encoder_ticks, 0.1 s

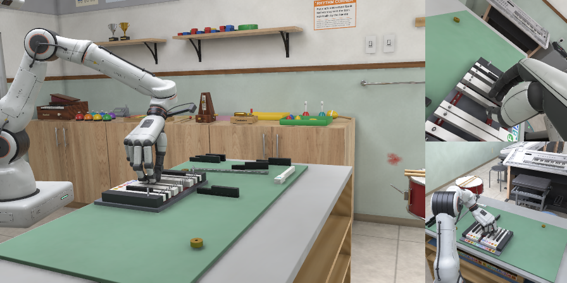R joints -13 20 100 -66 97 101, 577 -23 68, 3 -5 -100, -23 -97 4, 21, tips 22 46 177, 34 87 178, 9 90 178, -14 58 90, -31 57 80. Torso joints 385. Base. Camera 999 -1211 387, -19 97 -17, 98 18 -4
1895,2278,3184,1302,3148,3196,21,22,46,177,34,87,178,9,90,178,-14,58,90,-31,57,80,385,0,0,2048

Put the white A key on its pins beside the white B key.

1896,2267,3175,1295,3169,3175,22,22,46,177,34,89,178,10,91,179,-14,58,93,-30,56,82,385,0,0,2048
